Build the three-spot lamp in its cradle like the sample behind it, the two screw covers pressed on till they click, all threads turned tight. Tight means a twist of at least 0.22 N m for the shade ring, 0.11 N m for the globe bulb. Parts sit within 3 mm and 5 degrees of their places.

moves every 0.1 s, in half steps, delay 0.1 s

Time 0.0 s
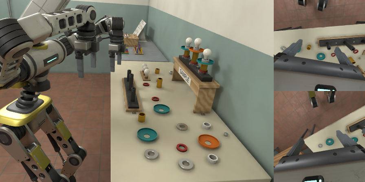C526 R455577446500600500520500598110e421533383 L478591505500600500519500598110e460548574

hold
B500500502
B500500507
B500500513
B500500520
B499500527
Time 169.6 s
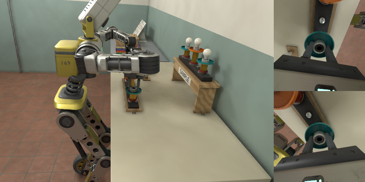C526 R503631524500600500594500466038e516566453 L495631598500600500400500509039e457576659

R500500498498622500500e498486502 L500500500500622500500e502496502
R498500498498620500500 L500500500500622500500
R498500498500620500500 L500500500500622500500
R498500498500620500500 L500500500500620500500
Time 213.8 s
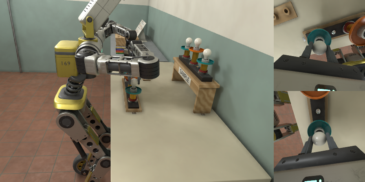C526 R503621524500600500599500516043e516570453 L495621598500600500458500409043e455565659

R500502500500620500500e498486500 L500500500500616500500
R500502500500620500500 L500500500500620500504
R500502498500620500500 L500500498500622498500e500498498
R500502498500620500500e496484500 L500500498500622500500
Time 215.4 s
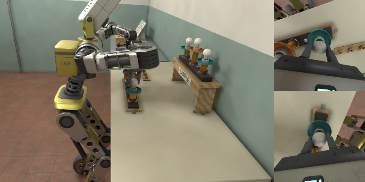C526 R503621524500600500414500449043e514560452 L495621598500600500538500593043e456568659

L500500500500502500504
hold
hold
R500500500500498500513 L500500500500550500500
R500500500500488500500 L500500500500590500500
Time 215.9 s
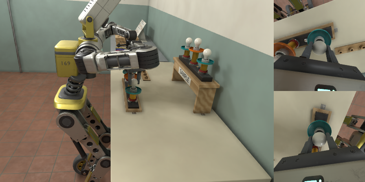C526 R503621524500600500414500449043e514560452 L495621598500600500542500591044e456568659

R500500500500452500500 L500502500500570500500
R500500500500414500500 L500500498500528500500
R500500500500394500500 L500500500500508500500
R500500500500398500480
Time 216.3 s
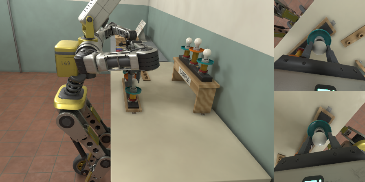C526 R503621524500600500444500417056e515561452 L495621598500600500573500568043e456569659

R500500500500440500500
R500500500500490500500
R500502500500548500500
R500502500500586500500e496482500
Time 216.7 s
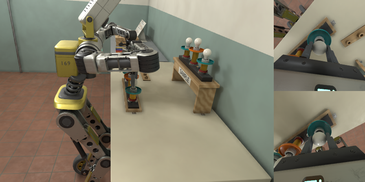C526 R503621524500600500471500404043e515563452 L495621598500600500574500568043e456569659

R500500500500566500500
R500500500500528500500
hold
R500500500500502500504
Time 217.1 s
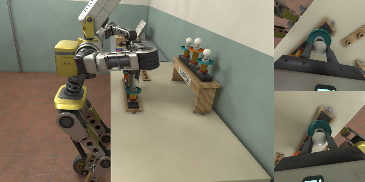C526 R503621524500600500439500421043e515561452 L495621598500600500574500567043e456569659

R500500500500502500515 L500500500500502500515
hold
hold
hold
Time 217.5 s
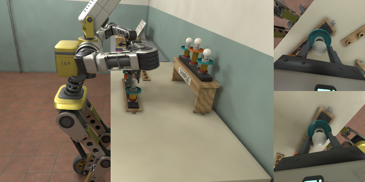C526 R503621524500600500438500422058e515561452 L495621598500600500574500567058e456569659

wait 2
R500472500 L500490500500478500500e498490500
R502442498500500500503 L500476500500456500500e498484498
R512422497 L500464500500438500500e498482498
R525422492500500500509 L500456500500430500500
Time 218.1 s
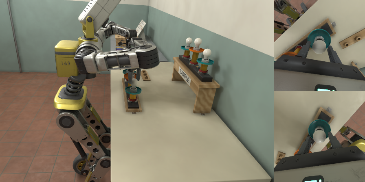C526 R503613523500600500438500422061e513556451 L495618598500600500558500581058e456566659

R552456485 L506442505500442500500
R578500477500500500510 L511434513500456500506
R599538471 L526448526500452500500
R607560468 L539472540500436500507
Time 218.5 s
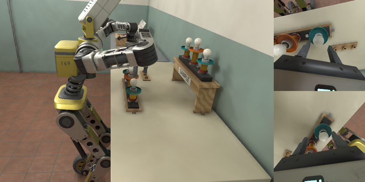C526 R514606521500600501438500422080e512556448 L496607599500600500525500597065e455563658

R601574469 L549498553500418500500e492502503
R591578472 L557520561500406500507e494508503
R562570481 L559534564500402500500e496510504
R533556491 L559542564500402500500
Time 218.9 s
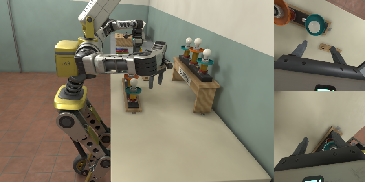C526 R535620514499600500438500422080e513566445 L506605610500600500468500595079e454564659

R514530497 L559544564500402500500
R504510498 L559546562500404500500
L555552557502410500500
L548560550502420500500
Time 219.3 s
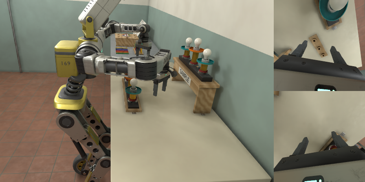C526 R540627513500600500438500422080e513569445 L519614624500600499413500549079e456566659

L533558535500444498500e512508497
L518550520500470498500
L507528507500488498500
L502510500
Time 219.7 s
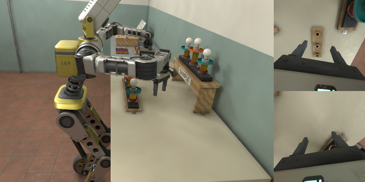C526 R540627513500600500438500422080e513569445 L526626632500600499400500507079e459568658

hold
hold
hold
hold
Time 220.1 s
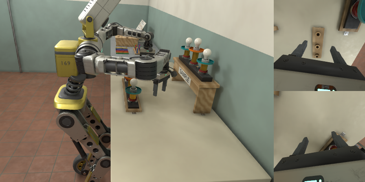C526 R540627513500600500438500422080e513569445 L526627632500600499400500506079e459569658

hold
hold
hold
hold
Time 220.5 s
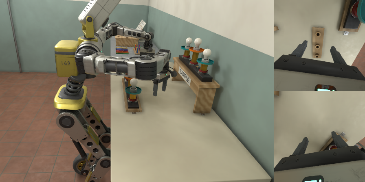C526 R540627513500600500438500422080e513569445 L526627632500600499400500506079e459569658

done
